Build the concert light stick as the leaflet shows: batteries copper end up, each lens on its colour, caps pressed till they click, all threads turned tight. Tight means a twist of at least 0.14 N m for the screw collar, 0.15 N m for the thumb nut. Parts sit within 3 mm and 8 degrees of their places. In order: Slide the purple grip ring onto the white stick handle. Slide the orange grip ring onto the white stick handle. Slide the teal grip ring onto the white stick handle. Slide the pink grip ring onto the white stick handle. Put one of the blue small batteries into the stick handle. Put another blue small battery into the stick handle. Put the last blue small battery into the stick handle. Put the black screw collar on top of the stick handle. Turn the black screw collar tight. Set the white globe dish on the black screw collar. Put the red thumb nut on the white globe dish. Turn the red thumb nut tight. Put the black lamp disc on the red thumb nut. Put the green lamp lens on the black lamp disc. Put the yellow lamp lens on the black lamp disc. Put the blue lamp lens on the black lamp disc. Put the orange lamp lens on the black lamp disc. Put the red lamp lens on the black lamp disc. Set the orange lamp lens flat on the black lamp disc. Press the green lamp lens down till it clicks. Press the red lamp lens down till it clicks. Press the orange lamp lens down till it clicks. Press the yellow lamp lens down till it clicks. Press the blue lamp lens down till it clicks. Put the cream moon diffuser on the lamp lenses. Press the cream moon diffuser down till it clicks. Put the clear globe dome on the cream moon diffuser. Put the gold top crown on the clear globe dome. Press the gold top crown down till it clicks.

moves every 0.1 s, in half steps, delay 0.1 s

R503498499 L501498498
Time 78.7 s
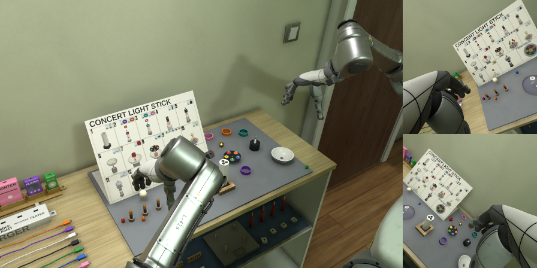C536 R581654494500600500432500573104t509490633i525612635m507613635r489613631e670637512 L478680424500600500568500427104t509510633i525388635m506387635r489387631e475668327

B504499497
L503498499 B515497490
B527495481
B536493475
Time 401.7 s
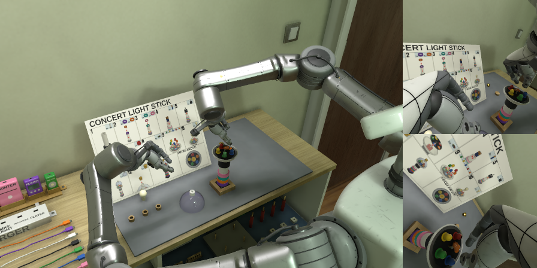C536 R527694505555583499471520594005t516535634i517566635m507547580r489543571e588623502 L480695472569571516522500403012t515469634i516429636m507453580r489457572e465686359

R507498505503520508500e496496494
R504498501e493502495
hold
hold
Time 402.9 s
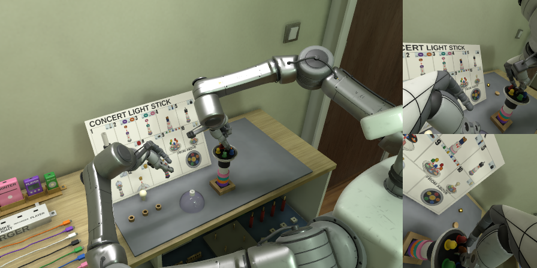C536 R527700506548588498484511598005t516535634i517566635m507547580r489543571e587623501 L480695472569571516522500403012t515469634i516429636m507453580r489457572e465686359

R503498503504492506500
R503498503504494506500
R504498501
hold
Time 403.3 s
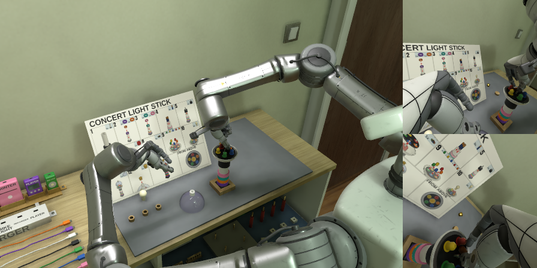C536 R527700507545589503479507598005t516535634i517566635m507547580r489543571e589622502 L480694472569571516522500403012t515469634i516429636m507453580r489457572e465686359

hold
R503498499504494506500
R504500501506488511500
R506500502508486512500
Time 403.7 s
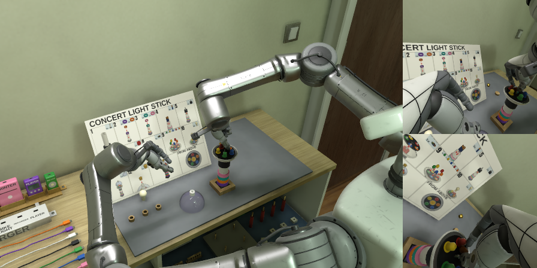C536 R526700507542590506476505597005t516535634i517566635m507547580r489543571e590621502 L480695472569571516522500403012t515469634i516429636m507453580r489457572e465686359

R506500502508490512500
hold
R502500501497500501500
hold
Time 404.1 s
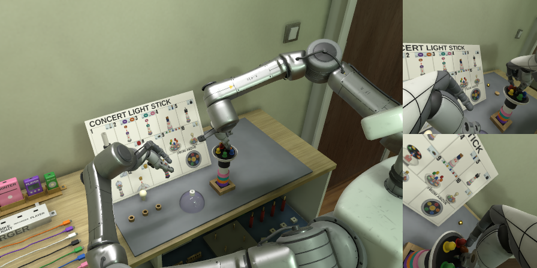C536 R527700508536593512470500595005t516535634i517566635m507547580r489543571e592619504 L480694472569571516522500403012t515469634i516429636m507453580r489457572e465686359

hold
hold
R504498501
R502496501500498500500
R501496498497486503500
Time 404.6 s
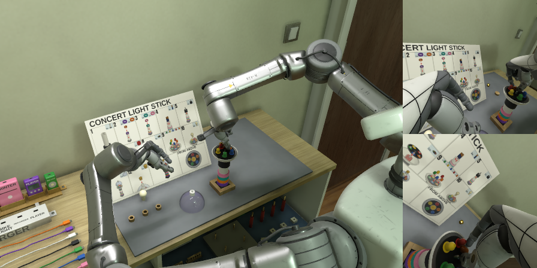C536 R526700508536593510470501596005t516535634i517566635m507547580r489543571e593619504 L480694472569571516522500403012t515469634i516429636m507453580r489457572e465686359

R500496494493476506500
R502498494494482504500
hold
hold
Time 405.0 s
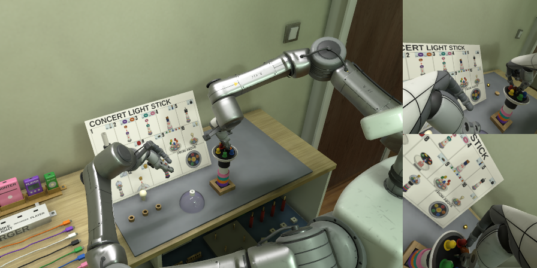C536 R526700507533594511459503591005t516535634i517566635m507547580r489543571e596618506 L480694472569571516522500403012t515469634i516429636m507453580r489457572e465686359

hold
hold
hold
Ri500499500
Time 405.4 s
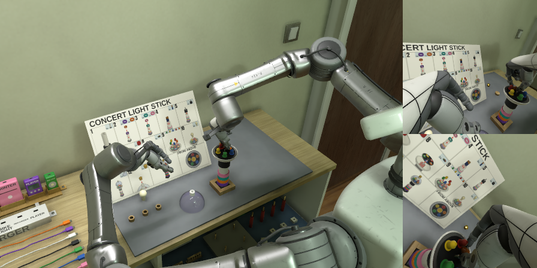C536 R526700507533594511459504591005t516535634i517566635m507547580r489543571e596619506 L480695472569571516522500403012t515469634i516429636m507453580r489457572e465686359

Rt500504500i500496500
R503500499
Rt501504500i501496500
Rt500500499i500499500
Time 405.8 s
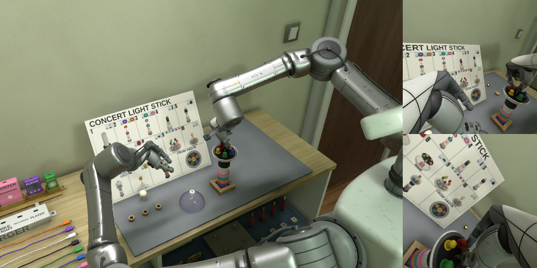C536 R526700507533594511459504591001t516538634i517563635m507547580r489543571e596619506 L480694472569571516522500403012t515469634i516429636m507453580r489457572e465686359

Rt500504498i501495498m500500499r500500499
Rt500509498i501491497m500500496r500500497
Rt501510498
Rt500509497m500500497r500500497
